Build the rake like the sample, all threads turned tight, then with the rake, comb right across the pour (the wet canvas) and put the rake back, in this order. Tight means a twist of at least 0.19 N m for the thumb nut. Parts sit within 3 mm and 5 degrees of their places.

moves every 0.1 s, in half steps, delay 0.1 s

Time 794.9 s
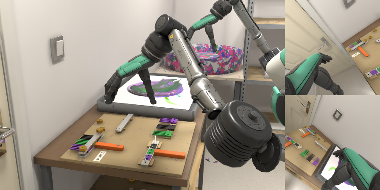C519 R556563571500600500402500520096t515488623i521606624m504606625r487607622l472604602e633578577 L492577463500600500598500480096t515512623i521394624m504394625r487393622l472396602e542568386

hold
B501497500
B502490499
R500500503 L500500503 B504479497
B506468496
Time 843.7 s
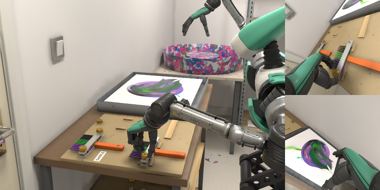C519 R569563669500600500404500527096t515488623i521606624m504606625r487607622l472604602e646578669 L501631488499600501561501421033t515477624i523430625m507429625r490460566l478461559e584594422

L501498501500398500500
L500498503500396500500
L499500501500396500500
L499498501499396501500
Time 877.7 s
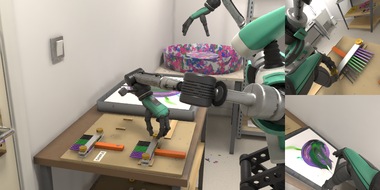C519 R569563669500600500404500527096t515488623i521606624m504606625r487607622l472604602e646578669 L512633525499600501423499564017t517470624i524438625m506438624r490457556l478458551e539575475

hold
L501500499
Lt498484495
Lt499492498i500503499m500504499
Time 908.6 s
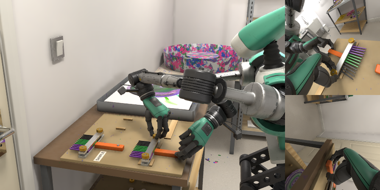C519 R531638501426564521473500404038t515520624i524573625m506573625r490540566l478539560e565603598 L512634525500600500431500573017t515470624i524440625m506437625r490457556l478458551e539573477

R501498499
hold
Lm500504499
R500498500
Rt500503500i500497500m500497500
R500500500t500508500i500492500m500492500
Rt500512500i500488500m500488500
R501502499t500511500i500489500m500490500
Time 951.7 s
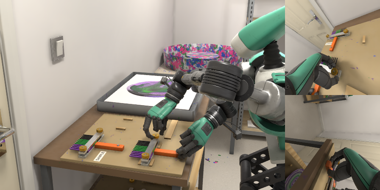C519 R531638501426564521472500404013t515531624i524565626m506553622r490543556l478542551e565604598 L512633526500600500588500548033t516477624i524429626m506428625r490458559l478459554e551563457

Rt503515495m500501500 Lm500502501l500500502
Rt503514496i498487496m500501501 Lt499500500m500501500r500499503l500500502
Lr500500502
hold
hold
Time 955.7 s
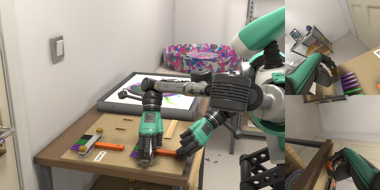C519 R531638501426564521473500404015t515530625i524564626m506556623r490543556l478542551e565604598 L501633489500600500512500599020t515471625i524436626m506436625r490460566l478460559e554569448

Rt503515496i498489497m500499500 L503500500501592499500t501489497i499508498m500504498r500500497l501500497
Rt503517495i498488496m500497499 L504500502501614499500i499506498m500505498e561562419
Ri498487496 L503500503500618500500t498489496i499506498m500506497r500500497e573588414
L501500499501620501500t498488496i498508497m500507497r500500497l501499498
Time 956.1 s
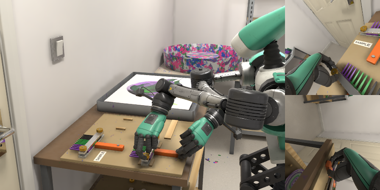C519 R531638501426564521473500404013t515531625i524564626m506554623r490543556l478542551e565604598 L502633489501600500569499572017t517469624i524438626m506436625r490460563l479460557e562575437

Rt503516496 L501498499501620501500t498487496m500508497l501499498
Ri498488496m500501500 L503498500501618501500r500500497l500499498
Rt503514496 L503498500501614501500t497486496l500500498
Rt503513496i498489497 L501498499503612500500t497487496r500499497l500500498
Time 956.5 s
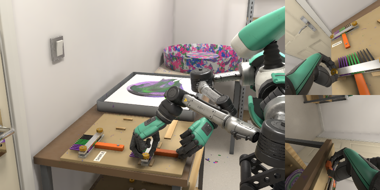C519 R531638501426564521473500404013t515531625i524564626m506553622r490543556l478542551e565604598 L502633489501600499600499496017t517469624i524438625m506436625r490460560l479459554e579592424

Rt503512497i499490497m500501501 L501498499503610500500
Ri499489497 L500498497503610500500r500499498l500499498
Rt503513497 L499498499503608500500
L499498499503610500500
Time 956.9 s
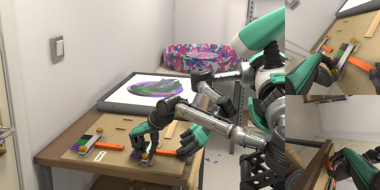C519 R531638501426564521473500404014t515531625i524565626m506555623r490543556l478542551e565604598 L502633489501600498567498426017t517469624i523438625m506437625r490459557l478459552e585596421

Rt503512497 L497498497503616500500t497487496r500499499e434454527
Rt503511497i498490497m500501500 L497498497501618499500
Rt503510497 L497498497501620499500
L497498500501620499500
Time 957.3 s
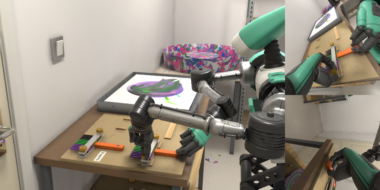C519 R531638500426564521473500404014t515531625i524565626m506555623r490543556l478542551e565603598 L502633488499600499491499400017t517469624i523438625m506437625r490458556l478458551e573588427

L497498503501620499500t495487496r499499499e412466573
Rt503512497i499488497m500499500 L499498501500620497500
Rt503515496 L499498501499620499500e429476579
Rt503516495i498487496m500498499 L497498503500596497500
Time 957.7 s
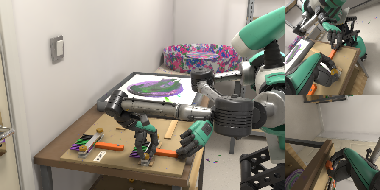C519 R531638500426564521473500404014t515531625i524565626m506555623r490543556l478542551e565603598 L502633488499600500419499442016t518469624i523438625m506437625r490457556l478458551e556581441

Rt503514496 L498496504500550497500t492487495i500507498m500506497e475486535
Rt503513496i498488496m500500499
Rt503512497m500501501 Lt489488495m500507497
Rm500501501 L500498503
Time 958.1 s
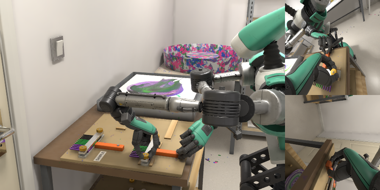C519 R531638500426564521473500404013t515531625i524565626m506554622r490543556l478542551e565604598 L501633488500600500404500470015t520468623i525440625m506437624r490457556l478458551e550579449

Rt503515495i499487496m500499500 Lt494494498i499502499m500504498
L500496503500502500500t501500500i500499500m501500500
Rt503515496m500499500 L500494503t500501500m500499500
Rt503514496 L500490503t499502500i500498500m500498500
L500488503500480500500t498502500i500498500m500498500
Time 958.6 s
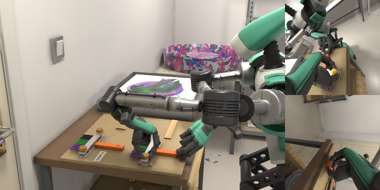C519 R531638501426564521472500404013t515531624i525565626m506553623r490543556l478542551e565604598 L501633489500600500404500471018t522470624i525438625m506435625r490457556l478458551e550579449

L501490501499446501500t499502500i500497500m500497500
L501494499500422500500t498505500i500493500m500496500r500501504l501502502e535508453
L501496499500414500500t496505500i499493500m500496500l501503503
Rt502513497i498488497m500501500 L501498499500412500500t496505501r500502507l500502505
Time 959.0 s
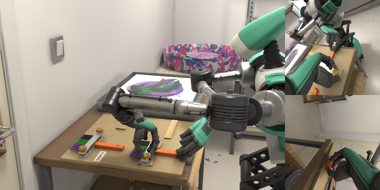C519 R531638501426564521473500404013t516531624i525565626m506553623r490543556l478542551e565604598 L501631489500600500423500436026t519473624i525433625m506431625r490458558l479460552e554580444

Rt502512497 L503500500501412501500
Re499500499 L500500500501432501500t498501501r500500504l500500502e550514457
Rm500501500 L500500500503466500500t499500500r500500502l501500502
Rt503511497i498489497 Lr500500502
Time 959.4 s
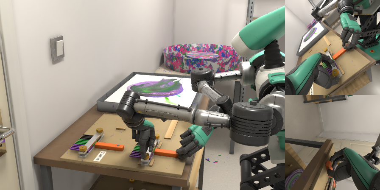C519 R531638500426564521472500404013t515531625i524565626m506554623r490543556l478542551e565603598 L502631489500600499467499406033t516477625i524429625m506430625r490459564l478461556e565583433

Rt503510497 Lr500500502l501500502
Rm500501500 L500500500500500500500
Lr500500501l500500502
Rt503513497i498488497m500499500 Ll500500501
Rt503515495i498487496
Rt503516495m500498499 L501504501
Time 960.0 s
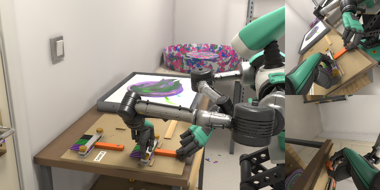C519 R531638500426564521473500404014t515531625i524565627m506555623r490543556l478542551e565603598 L501631489500600500469500405032t516477624i524429625m506429625r490459566l478461559e565583432

L500508500
Rt503514496 L500512500
L500512500
L500512500
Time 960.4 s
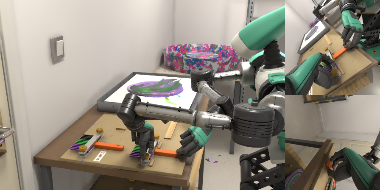C519 R531638501426564521473500404013t515532624i524565626m506553622r490543556l478542551e565603598 L501633489500600500469500405032t516477624i524429625m506429625r490459566l479461559e565584432

L500508500
Li500500501m501499501
hold
Li500499501
L500506500497500500500
hold
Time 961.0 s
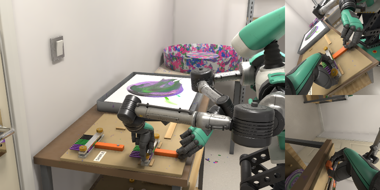C519 R531638501426564521473500404013t515532624i524565626m506553622r490543556l478542551e565603598 L501633489500600501469501405032t516477624i524430625m507430625r490459566l479461559e565584432

hold
L500502497t499495500i500505500m500505500
L502498496t499489500i500511500m500511500
Lt500497500i500503500m500502500
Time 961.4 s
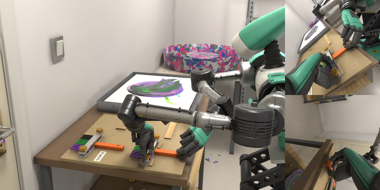C519 R531638501426564521473500404013t515532624i524565626m506553622r490543556l478542551e565603598 L501633489500600500469500405031t515476624i524431626m507430625r490459566l479461559e565584432

L500498500t501487496i499506498m499505498r500500498l500499499
Lt503475491i498510496m499510495r500500497l501500497
Lt504467486i498516494m499516493l501499497
Lt504472488i498514495m500513494r500500497
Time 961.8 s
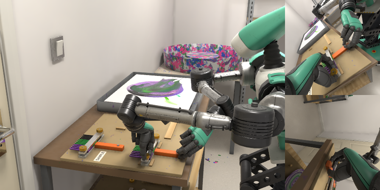C519 R531638501426564521473500404013t515531624i524565626m506553622r490543556l478542551e565603598 L501633489500600500469500405018t515470624i524437625m506436625r490459564l478461558e565584432

L501496501500506500500t504475490m500512495r500500497l501499498
L501498501500538500500t504472488i497515495m500513494l500500498
L501498501500568500500t504469486i497516494m499515493r500500497l500500498
L500498503501554499500l500500498
